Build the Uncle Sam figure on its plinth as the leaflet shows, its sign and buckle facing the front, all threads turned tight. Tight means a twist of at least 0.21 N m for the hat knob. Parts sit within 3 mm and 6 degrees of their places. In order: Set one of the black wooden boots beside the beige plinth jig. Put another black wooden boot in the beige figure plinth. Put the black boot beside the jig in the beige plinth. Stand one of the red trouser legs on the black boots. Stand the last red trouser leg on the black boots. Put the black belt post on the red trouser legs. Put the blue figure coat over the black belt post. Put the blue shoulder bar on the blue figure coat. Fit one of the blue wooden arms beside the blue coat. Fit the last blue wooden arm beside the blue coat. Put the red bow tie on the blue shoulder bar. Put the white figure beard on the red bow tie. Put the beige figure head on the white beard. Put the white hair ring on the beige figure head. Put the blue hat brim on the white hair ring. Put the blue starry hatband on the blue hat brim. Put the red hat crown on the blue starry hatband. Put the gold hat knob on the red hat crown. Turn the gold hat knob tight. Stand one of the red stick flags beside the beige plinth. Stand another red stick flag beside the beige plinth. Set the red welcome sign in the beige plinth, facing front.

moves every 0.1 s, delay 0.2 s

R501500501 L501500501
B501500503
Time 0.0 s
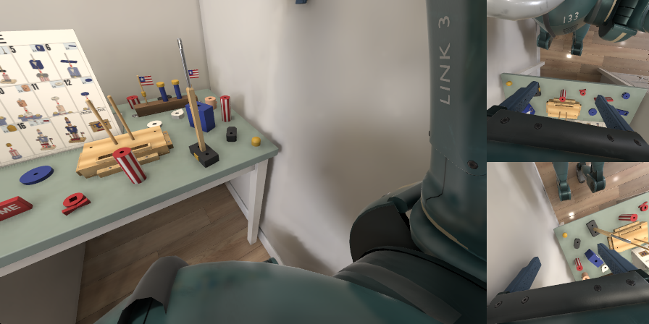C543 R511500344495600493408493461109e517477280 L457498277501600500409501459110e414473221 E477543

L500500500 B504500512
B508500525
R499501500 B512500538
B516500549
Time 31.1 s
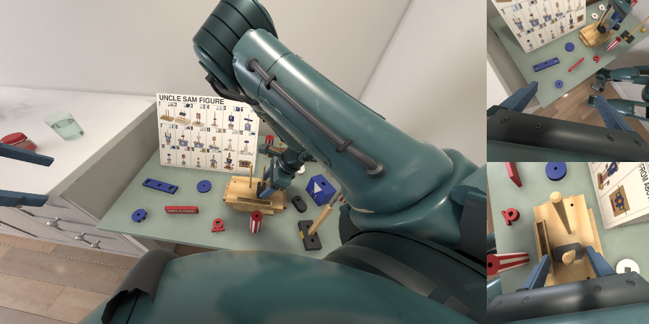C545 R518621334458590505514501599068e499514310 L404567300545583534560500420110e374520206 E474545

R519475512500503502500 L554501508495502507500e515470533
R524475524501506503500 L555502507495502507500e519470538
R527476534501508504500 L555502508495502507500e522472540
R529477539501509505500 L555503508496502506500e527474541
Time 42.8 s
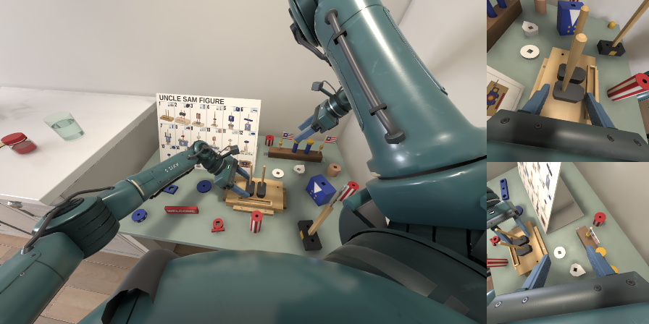C545 R549590371448583521539501592068e528502323 L506625337573567490487499401068e432572278 E474545

L485486502
L482484502
L480485498
L475486491500501500486
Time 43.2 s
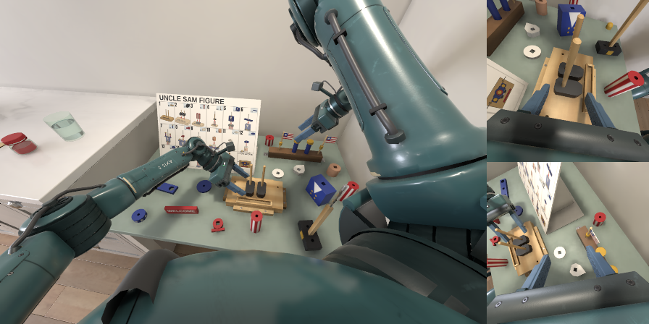C545 R549590371448583521539501592068e528502323 L502621337573567490487500401068e429570277 E474545

L470488479500502500500
L468489467500504501500e454493480
L474488458500506501500
L486487455500507501500
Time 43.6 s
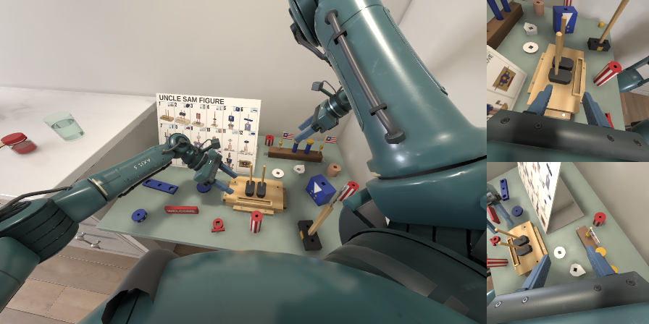C545 R549590371448583521539501592068e528502322 L491615332573568489485500401054e417568274 E474545

L503486457500507501500
L520484462500507501500
L535484470500507501500
L544487479500506501500
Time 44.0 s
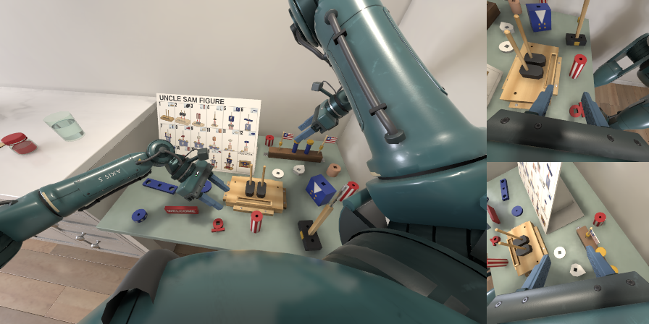C545 R549590371448583521539501592068e528502323 L488610314571569483476500403054e402565266 E474545

L544492486500505501500
L537499492500504501500
L524507496
L513512499
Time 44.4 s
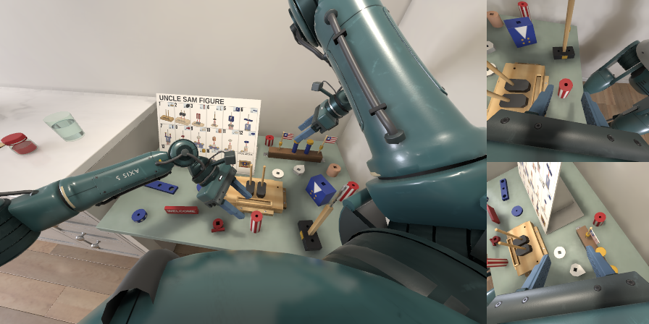C545 R549590371448583521539501592068e528502323 L505605306568570477468500405054e408563270 E474545

L504511500
hold
L500502500
hold
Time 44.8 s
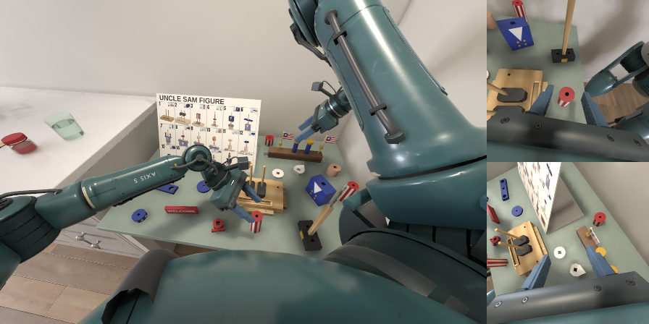C545 R549590371448583521539501592068e528502323 L510609305567570477467500405054e413565273 E474545

hold
L501505499
L502514498501500500500
L503520498
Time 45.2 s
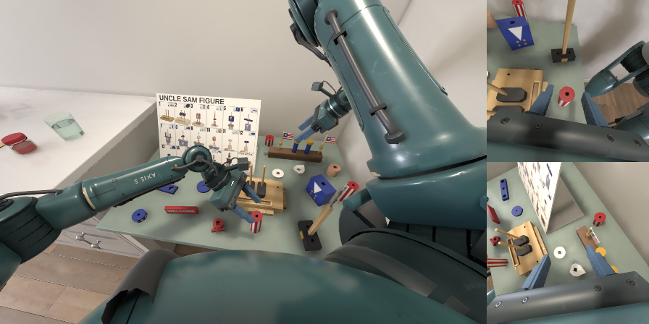C545 R549590371448583521539501592068e528502323 L510609305567570477467500405054e413565273 E474545

L504521498
L504518498
L503514499
L502510500
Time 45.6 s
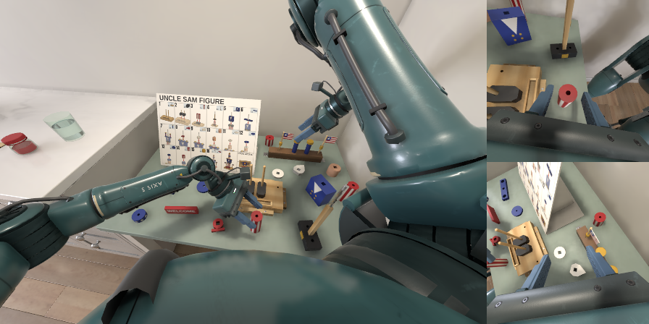C545 R549590371448583521539501592068e528502323 L512617304567570477467500405054e414569272 E474545

L501507500
L501504500
hold
hold
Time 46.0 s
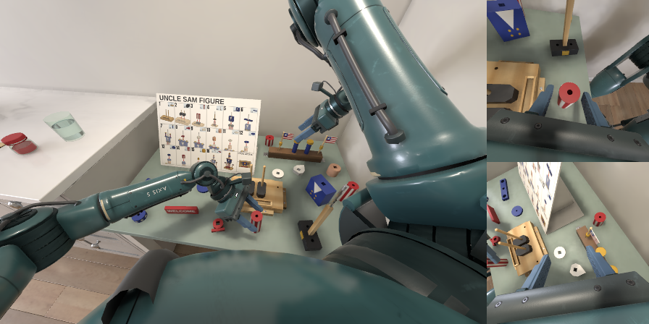C545 R549590371448583521539501592068e528502323 L512621304567570477467501405054e416571272 E474545

L500500500500500500460
L500500500500500500460
L500500500500500500460
L500500500500500500460
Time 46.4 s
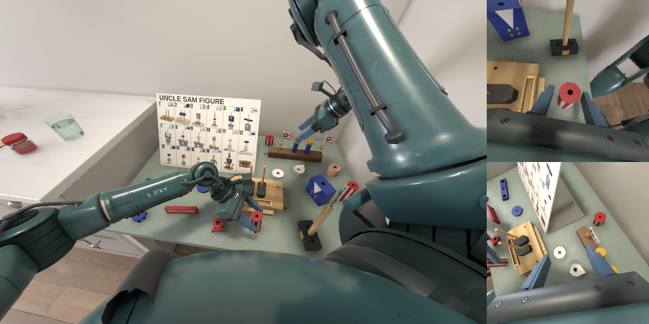C545 R549590371448583521539501592068e528502323 L513621304567570477467501405047e416571272 E474545

L500500500500500500466
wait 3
L500492500
L499483501
L499472506500498500500
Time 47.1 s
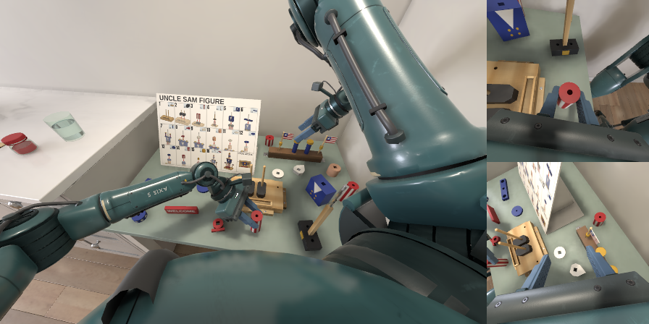C545 R549590371448583521539501592068e528502323 L513621304567570477467501405033e416571272 E474545

L498465513500496500500e495479506
L496460521500493500500e496475507
L494458526500491499500
L492457529500490499500
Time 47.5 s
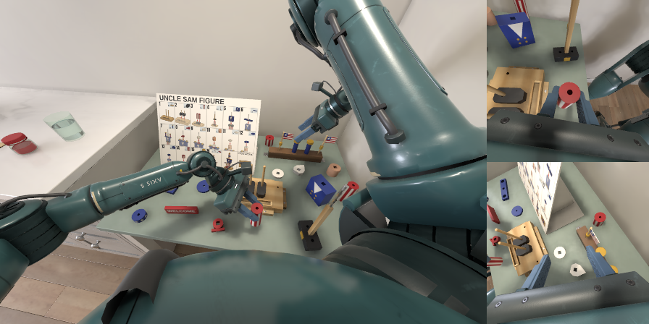C545 R549590371448583521539501592068e528502323 L512611307568570479470501405033e414566273 E474545

L491457529500490500500
L491457528499491500500
L493459526499491500500
L498467521500493500500
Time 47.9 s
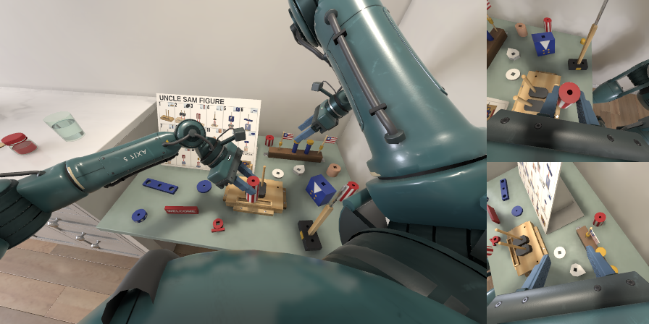C545 R549590371448583521539501592068e528502323 L509593318570570489483501401033e413556275 E474545

L505477515501495500500
L510490507500497500500
L511498503
L509502500
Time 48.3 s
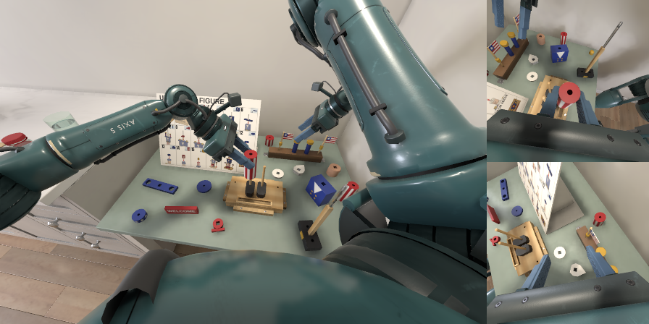C545 R549590371448583521539501592068e528502323 L508580327571570495493500400033e415548278 E474545

L505501500
hold
L501500500
hold
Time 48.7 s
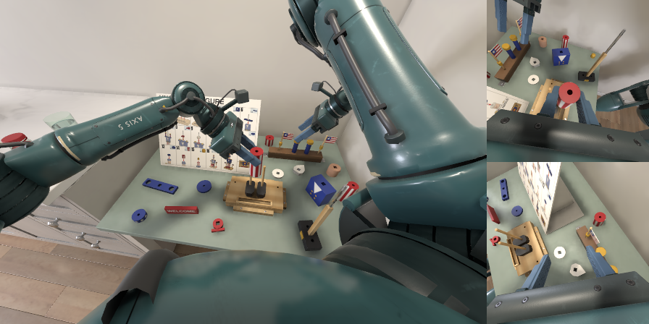C545 R549590371448583521539501592068e528502323 L511579328571570496495500400033e417547279 E474545

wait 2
L507501508
L514501517
L518502523
L517504523501500500500
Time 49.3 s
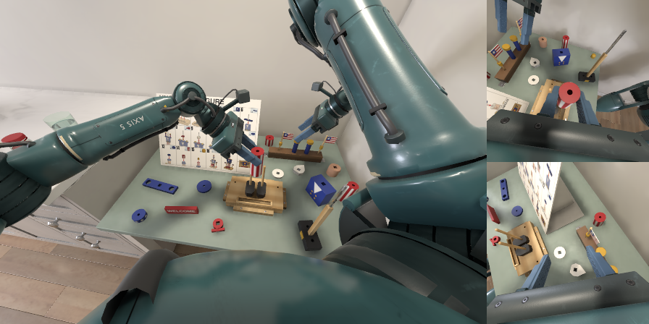C545 R549590371448583521539501592068e528502323 L512579329571570496495500400033e419547280 E474545

L512506515
L506508507
L501509503
L499508501
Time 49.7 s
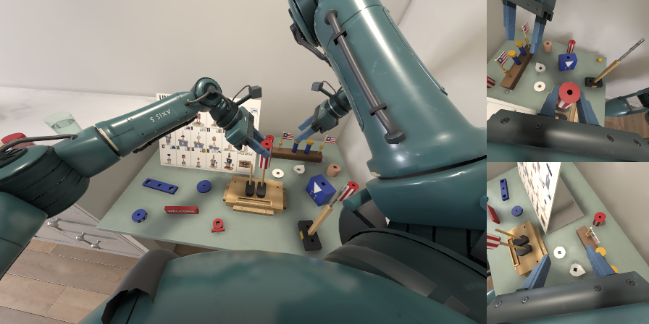C545 R549590371448583521539501592068e528502323 L519581337571570496494500400033e430548283 E474545

L500505500
hold
hold
hold
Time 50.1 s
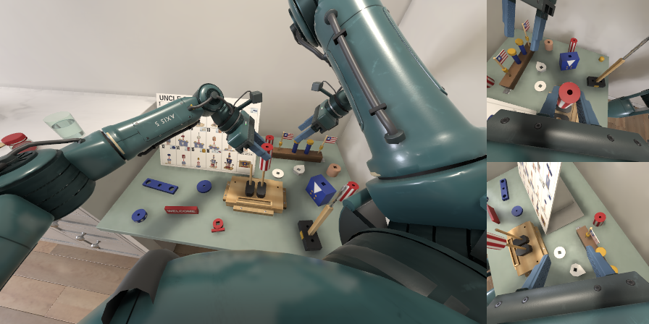C545 R549590371448583521539501592068e528502323 L519584338571570497495501400033e431549283 E474545

L500508500
L500517500
L500527500
L500531500
L500534500
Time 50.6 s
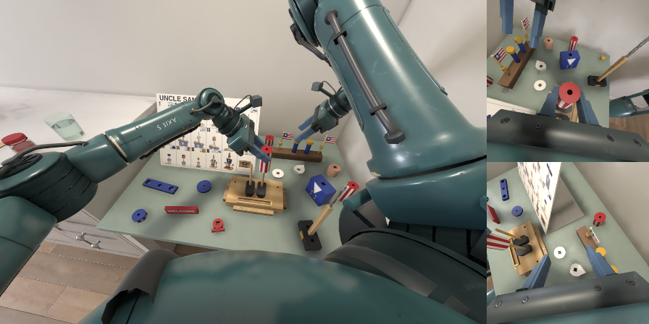C545 R549590371448583521539501592068e528502323 L519587338571570497495500400033e431551283 E474545

L500533500
L500528500
L500522500
L500516500
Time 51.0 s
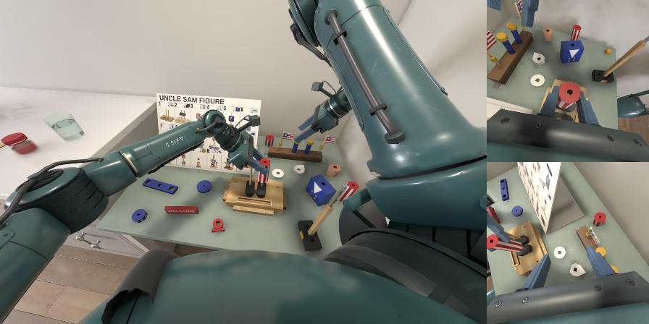C545 R549590371448583521539501592068e528502323 L519601338571570496495500400033e432559282 E474545

L500511500
L500505500
hold
hold
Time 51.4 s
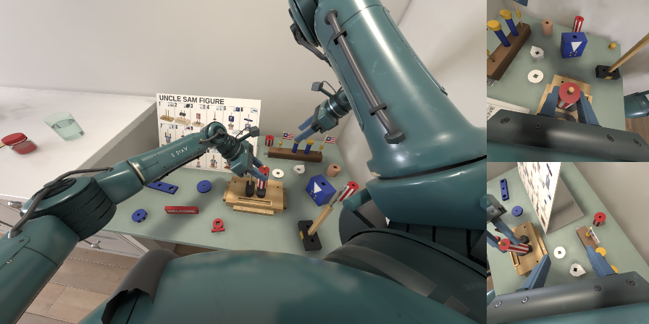C545 R549590371448583521539501592068e528502323 L519608338571570496494501400033e434562281 E474545

L500501500500500501512
hold
L500500500500500500500
hold
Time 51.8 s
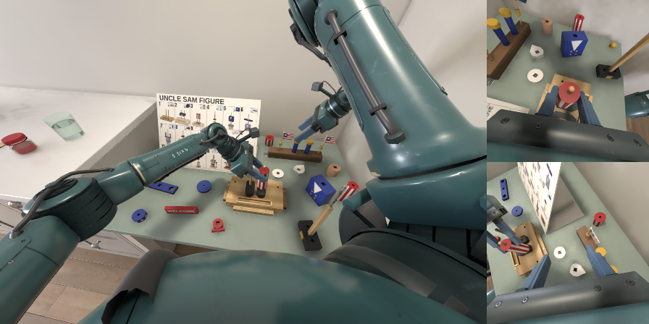C545 R549590371448583521539501592068e528502323 L519609338571571496494500400041e434563281 E474545

L496496501
L491491501
L486485501
L483482500
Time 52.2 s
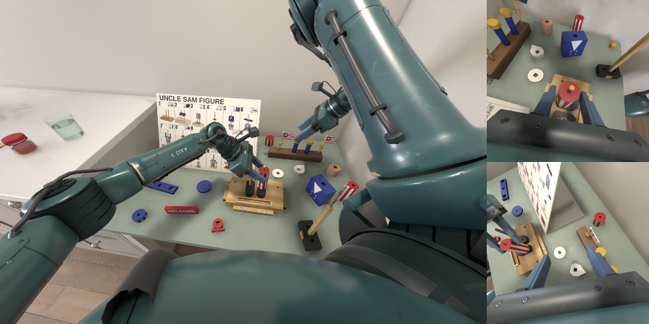C545 R549590371448583521539501592068e528502323 L518608338571570497495501400045e433562281 E474545

L480478500500498500500
L479472499500494501500
L476468496499489501500
L472465493499485502500e459471488
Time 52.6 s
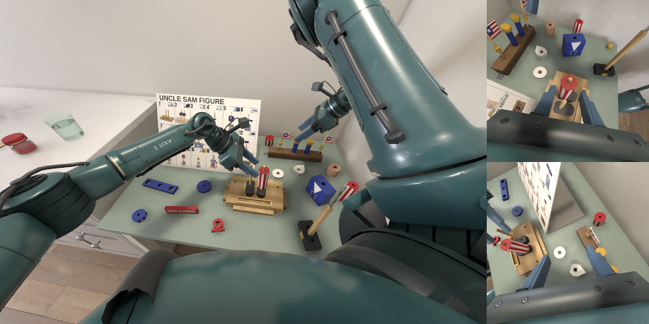C545 R549590371448583521539501592068e528502323 L511600338571571498497501400045e427559280 E474545

L466466491500483502500
L463469489500482502500
L461473488499481502500
L460477487498481503500
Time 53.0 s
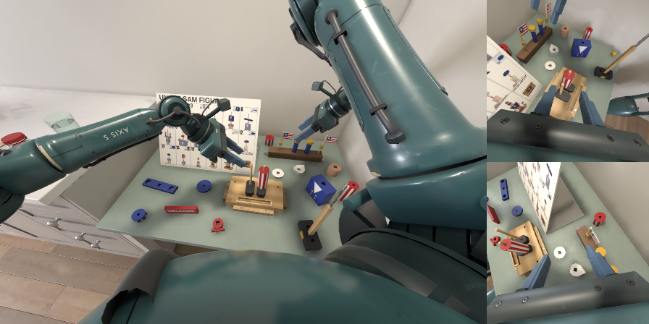C545 R549590371448583521539501592068e528502322 L498585335568572513519501402045e410547275 E474545

L457480487498481503500
L455483486499482502500
L454485485499482502500
L453487484498482502500
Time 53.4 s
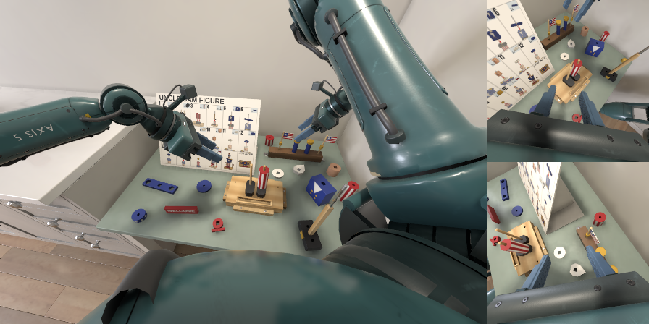C545 R549590371448583521539501592068e528502322 L481576330559575530545500411045e395536264 E474545

L452489484498483502500
L450491484498483502500e477489460
L450493484498483502500e480489459
L450494483498484502500
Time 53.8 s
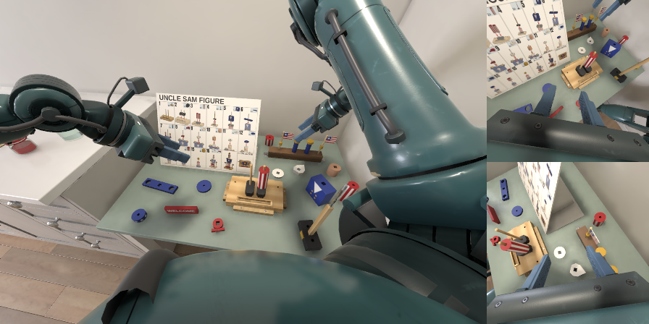C545 R549590371448583521539501592068e528502322 L461570323548577542566500425045e383530248 E474545

L449495483498484501500
L448497483498484501500
L449498483498485501500
L449499482498485502500
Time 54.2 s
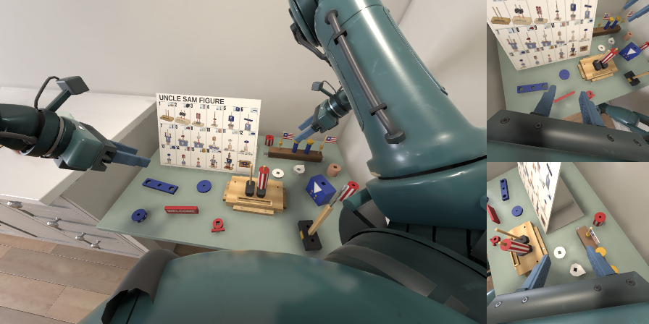C545 R549590371448583521539501592068e528502323 L440568315535579550582499443045e375528230 E474545

L448499482498485501500e495503461
L447500482498485501500e497503462
L449501482498487501500
L452502483498488501500
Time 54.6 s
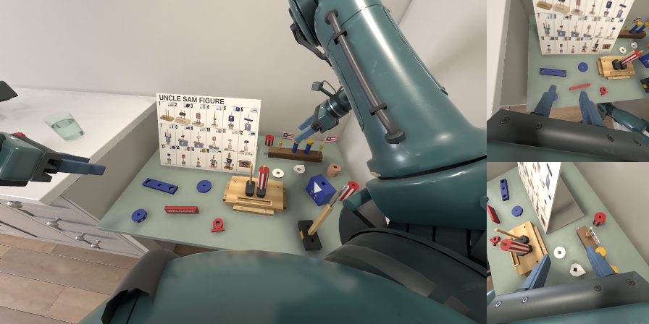C545 R549590371448583521539501592068e528502323 L418567308523581554593499462045e372530213 E474545

L460502486498491500500
L470501490499495500500
L483501494
L493501498
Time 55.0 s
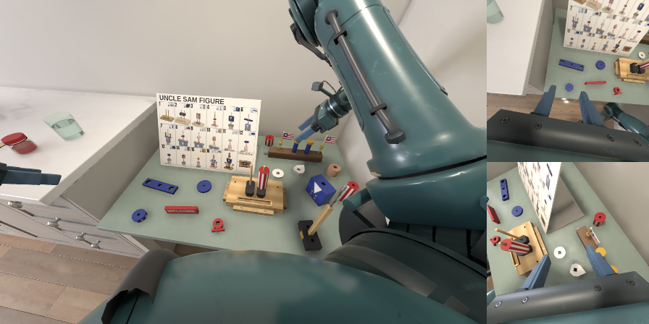C545 R549590371448583521539501592068e528502323 L399568301514582555597499477045e372533200 E474545

L499500500
hold
hold
hold
L500499500
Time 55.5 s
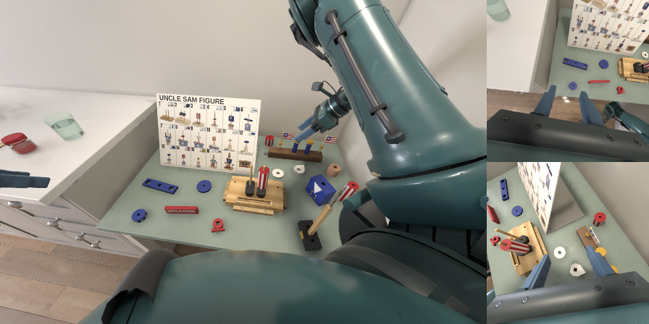C545 R549590371448583521539501592068e528502323 L396568300514582555597499477045e372534197 E474545

R500495500e501493499 L500495500e500493500
R500486500e501485499 L500487500e500485500
R500478500e500479499 L500479500e500479500
R500476500e499477499 L500476500e500478501
R500477500e500478500 L500477500e500478501
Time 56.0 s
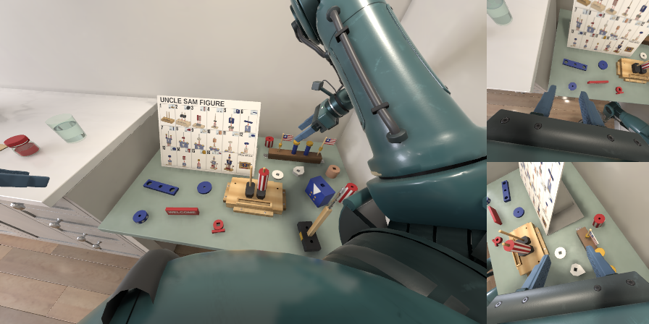C545 R549590371448583521539501592068e528503322 L396568300514582555597499477045e372534197 E474545

R500482500e501480501 L500482500e500479500
R500491500e501488502 L500491500
hold
hold
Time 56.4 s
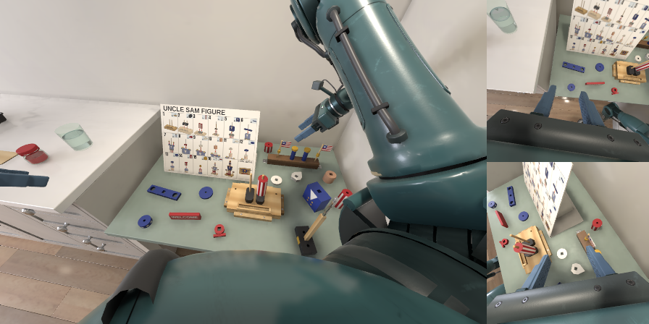C545 R549590371448583521539501592068e528502322 L396568300514582555597499477045e372534197 E474545

hold
hold
hold
B501502497
B502506492
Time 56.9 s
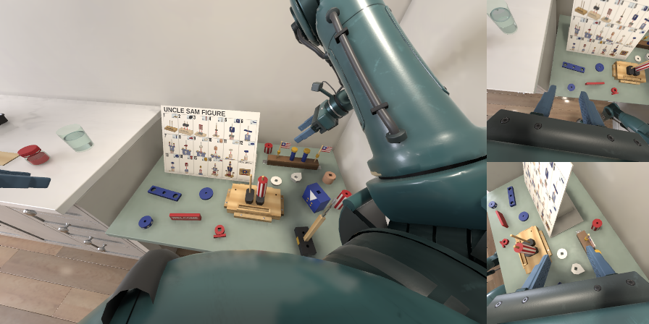C545 R549590371448583521539501592068e528502323 L396568300514582555597499477045e372533197 E474545

B505511486
B507516480
B509521474
B511525468
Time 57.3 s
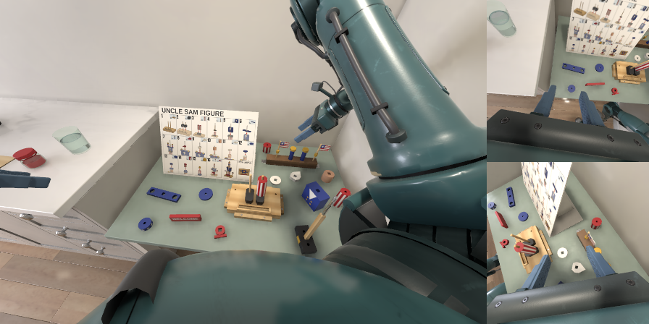C545 R549590371448583521539501592068e528502323 L396568300514582555597499477045e373533196 E474545

B513528463
B515531460
B516534456
B517536454
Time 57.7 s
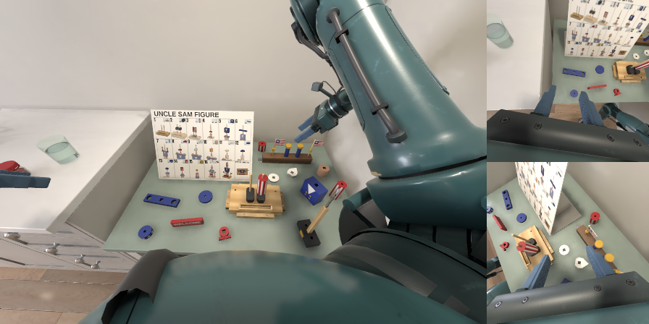C545 R549590371448583521539501592068e528502323 L396568300514582555597499477045e374533195 E474545

B518537452
B518538451
B518538451
B518537452
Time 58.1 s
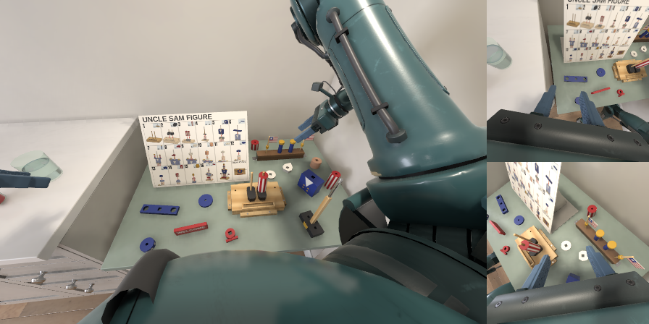C545 R549590371448583521539501592068e528502323 L396568300514582555597499477045e374533195 E474545

B517536453
B516534456
B515531460
B513527464
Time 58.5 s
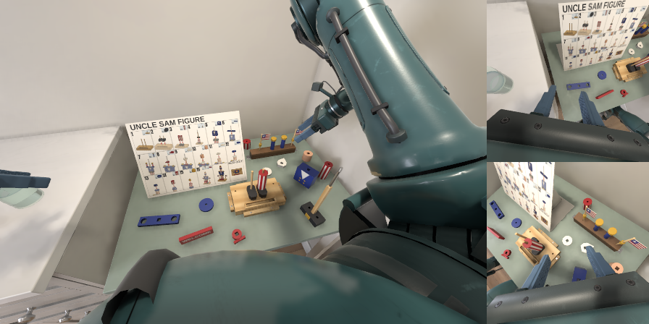C545 R549590371448583521539501592068e528502323 L396569300514582555597499477045e374533195 E474545

B511524469
B509520475
B507515481
B505510486
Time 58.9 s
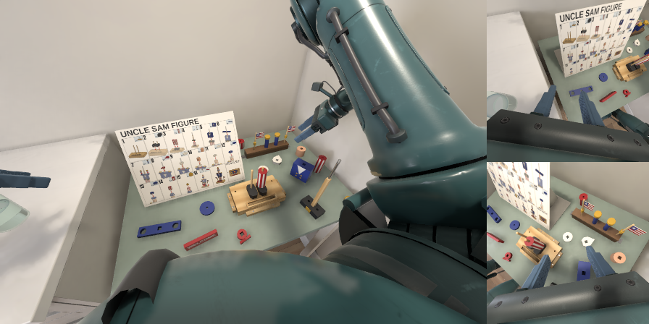C545 R549590371448583521539501592068e528502323 L396568300514582555597499477045e373533196 E474545

B502505493
hold
hold
hold
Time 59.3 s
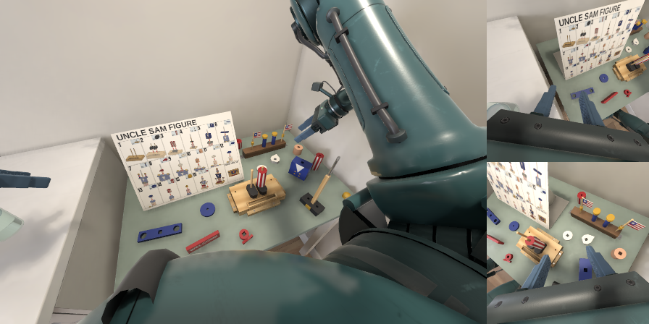C545 R549590371448583521539501592068e528502322 L396569300514582555597499477045e372533197 E474545

L500500500
hold
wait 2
E498507
E492519
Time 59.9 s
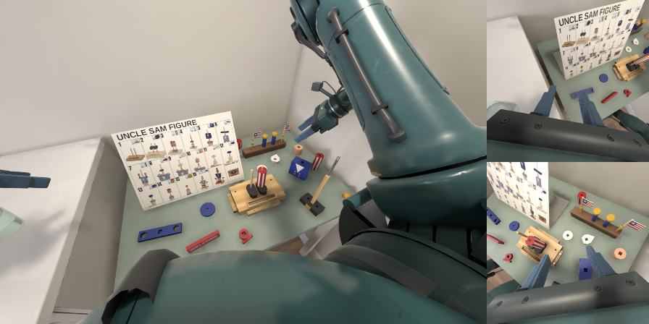C545 R549590371448583521539501592068e528502323 L396568300514582555597499477045e372533197 E474545

E489528
E490525
hold
hold
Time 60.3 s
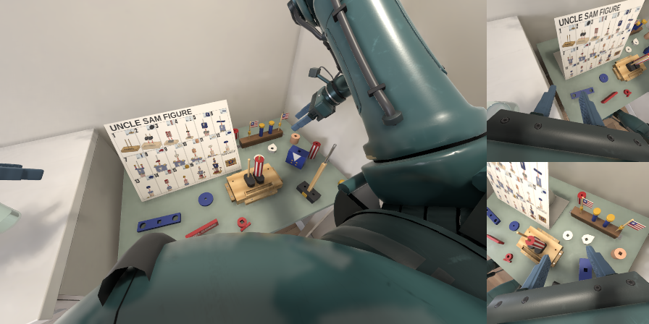C549 R545589373448583520536501593068e525500324 L394567298512582555598499480045e373532194 E472549

hold
hold
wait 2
R506505502500501500500
R513511504500504500486
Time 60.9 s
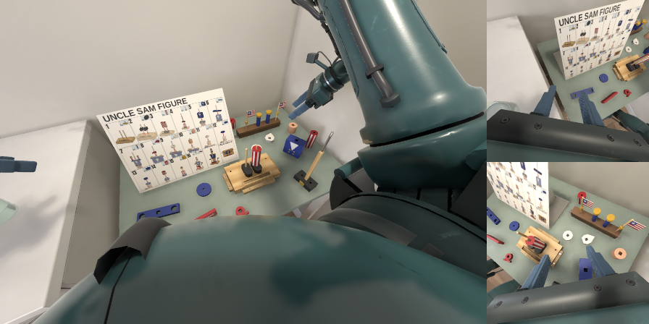C551 R543588374447583519535501594068e524500325 L393566297511582555598499481045e373531193 E471552

R519517507500511500500
R523519509500518499500
R525519510499524499500
R526519510499526499500
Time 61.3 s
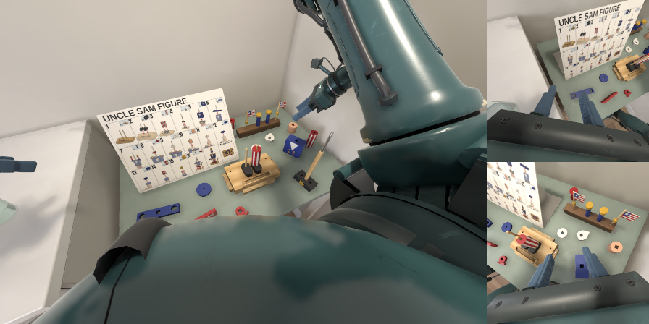C551 R548593376450583524545501589054e527502327 L393566297511582555598499481045e373531192 E471552

R526519510500527499500
R527519509500527499500
R527517509499527499500
R528517509499527499500
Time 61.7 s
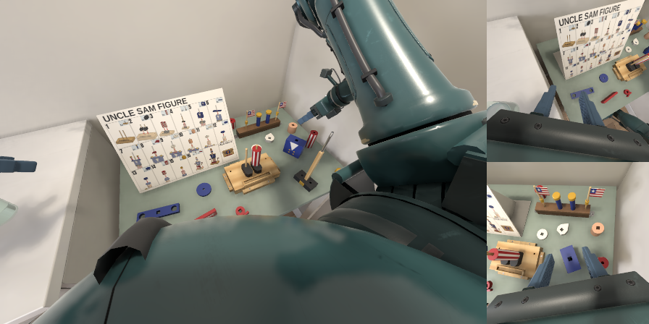C551 R559601380463584540575501567054e529506330 L393566297511582555598499481045e373531193 E471552

R529518509499527499500e506511506
R529519509499526499500e506511506
R525521509500523499500
R519524508500518499500
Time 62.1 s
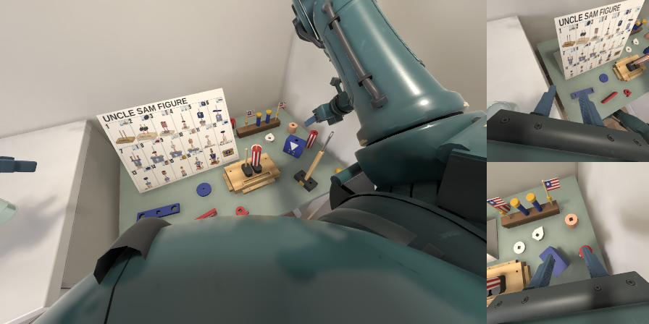C551 R571609384482585549594501533054e531511333 L394566297511582555598499481045e373531193 E471552

R511522506500510500500
R504518504500504500500
R501510502
hold
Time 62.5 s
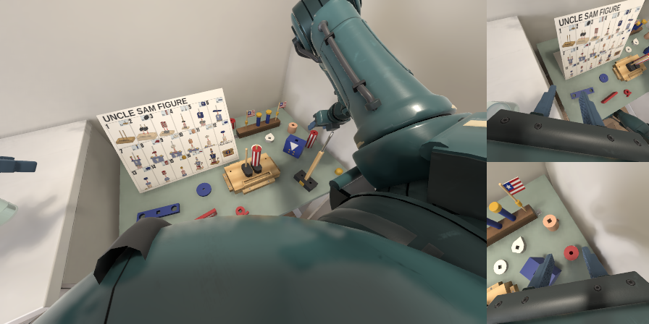C551 R578618387493585552599501512054e533518335 L393566297511582555598499481045e373531193 E471552

R499500500
hold
R500502500
R501509501
R501517503
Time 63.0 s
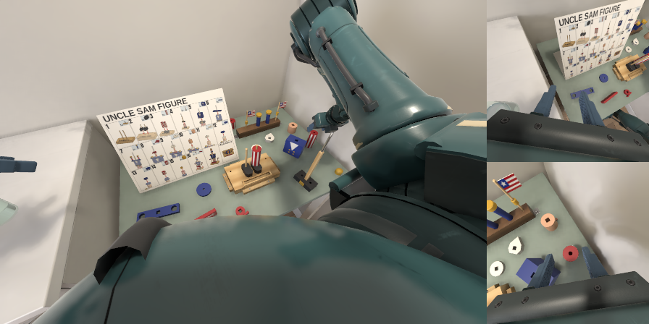C551 R578620388494585552599500511054e533520336 L393566297511582555598499481045e373531193 E471552

R501521503
R500520504e495524503
R499516503e492525502
R499512503e493521501
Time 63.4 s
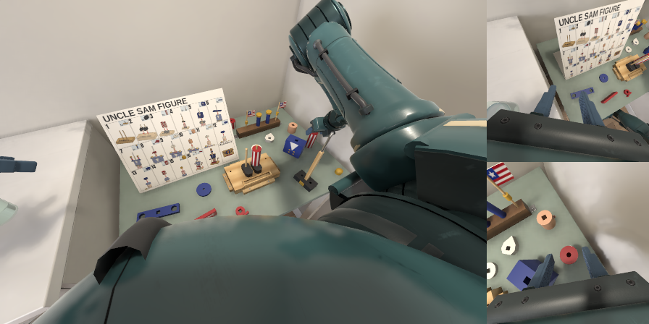C551 R578627388494585552599500512054e534525338 L393566297511582555598499481045e373531193 E471552

R500508502e495513500
R500506501e496512500
Re497508500
hold
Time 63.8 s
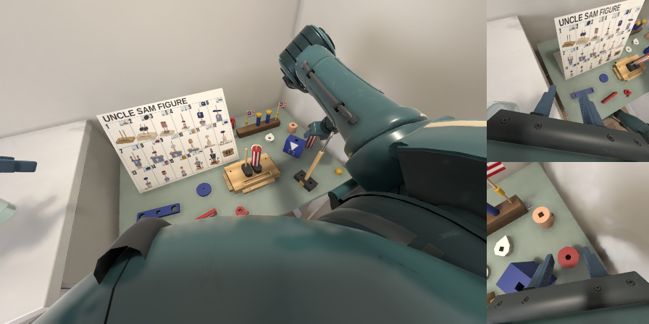C551 R578632390494585552599500512054e531534338 L393566297511582555598499481045e373531193 E471552

hold
R500500500500500500460
R500500500500500500460
R500500500500500500460
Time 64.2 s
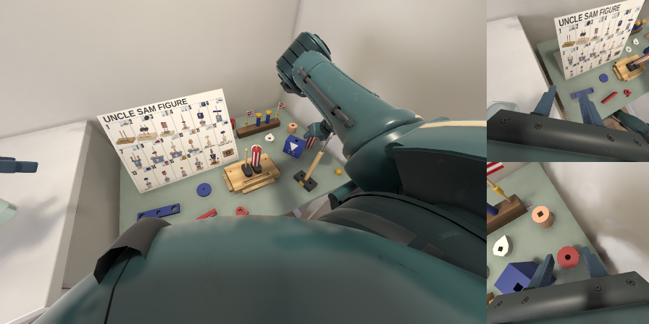C551 R578633390494585552599500512054e530536338 L394567297511582556598499481045e373531193 E471552

R500500500500500500460
R500500500500500500465
hold
hold
